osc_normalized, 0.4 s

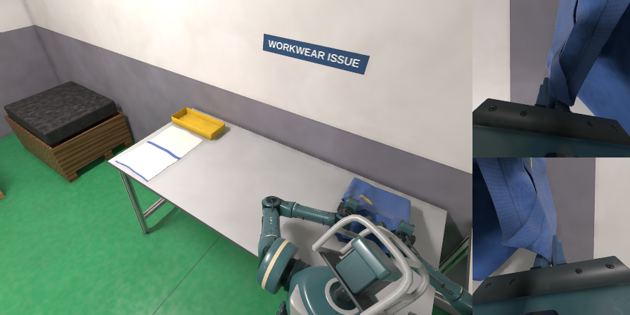R 558 -124 950, 93 -2 -36, 36 0 93, 7. L 560 90 950, 94 1 -34, -34 0 -94, 9. Base. Camera -408 62 1923, 61 44 -66, 58 -81 0

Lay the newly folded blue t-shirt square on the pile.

[-0.111, -0.006, -0.124, 0.003, -0.002, 0.002, 0.92, -0.111, -0.006, -0.127, 0.000, 0.000, 0.000, 0.90, 0.000, 0.000, 0.000]
